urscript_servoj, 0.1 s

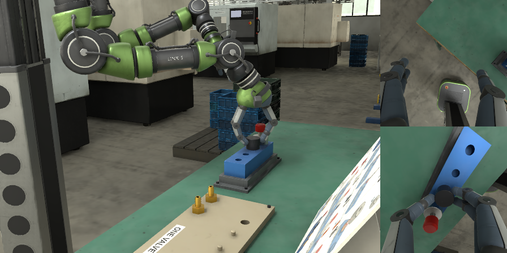R joints -14 3 89 -9 -53 -166, 542 -123 93, 0 0 -100, -100 -5 0, 32, tips 0 -25 145, 12 24 146, -12 24 146. L joints 12 -4 116 40 -94 84, 507 236 219, 37 7 -93, 8 -100 -4, 126, tips 0 75 145, 12 -74 147, -12 -74 147. Torso joints 831. Base. Camera 376 -1107 397, 0 97 -26, 100 -1 -3
servoj([-0.2386, 0.0520, 1.5588, -0.1557, -0.9247, -2.9007]) # right
rq_move(190) # right
set_thumb([0.000, -0.025, 0.145]) # right
set_index([0.012, 0.024, 0.146]) # right
set_middle([-0.012, 0.024, 0.146]) # right
servoj([0.2051, -0.0706, 2.0244, 0.7003, -1.6492, 1.4688]) # left
rq_move(0) # left
set_thumb([0.000, 0.075, 0.145]) # left
set_index([0.012, -0.074, 0.147]) # left
set_middle([-0.012, -0.074, 0.147]) # left
set_torso([0.831])
set_base([0.000, 0.000, 0.0000])

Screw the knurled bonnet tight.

servoj([-0.2742, 0.0648, 1.5450, -0.3402, -0.9871, -2.5995]) # right
rq_move(210) # right
set_thumb([0.000, -0.015, 0.142]) # right
set_index([0.012, 0.016, 0.144]) # right
set_middle([-0.012, 0.015, 0.144]) # right
set_base([0.000, 0.000, -0.0001])
